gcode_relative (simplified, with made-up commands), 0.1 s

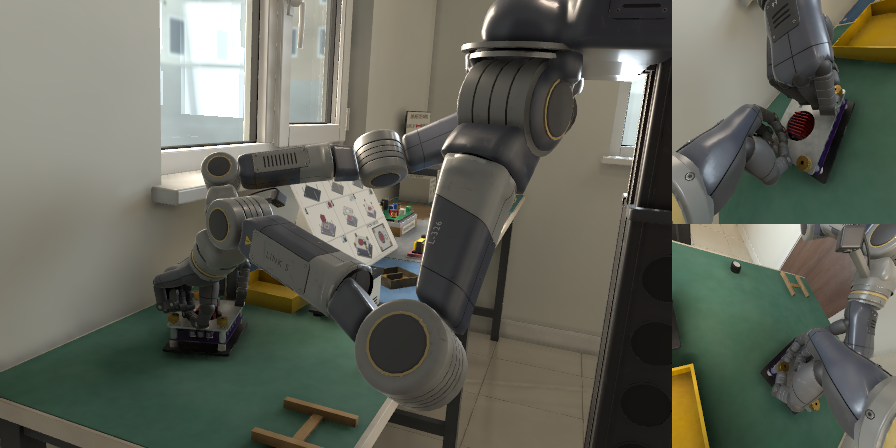R 512 105 43, 0 0 -100, -65 76 0, 6, tips 19 32 106, 18 62 108, 7 44 71, -10 40 63, -21 39 57. L 522 215 38, 11 -3 -99, -94 33 -11, 0, tips 18 -41 104, 21 -51 106, 7 -45 63, -10 -43 56, -22 -42 51. Base. Camera 6 882 386, 38 -90 -21, -92 -40 5

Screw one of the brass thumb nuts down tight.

T1 G91 G1 X0.0 Y0.0 Z0.0 A0.0 B0.0 C0.0 S7.9
T1 M100 (thumb) -4.1 0.3 0.0
T1 M100 (index) 3.7 -0.9 0.3
